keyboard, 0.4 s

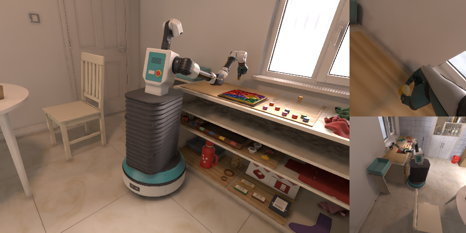R 628 293 1707, 2 100 2, 59 -2 81, 13, tips 15 27 124, 15 67 125, 7 44 65, -10 41 58, -21 41 53. Base. Camera 1215, 3 40 92, 100 -7 0

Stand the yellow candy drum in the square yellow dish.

> d7 s93 q6 x13
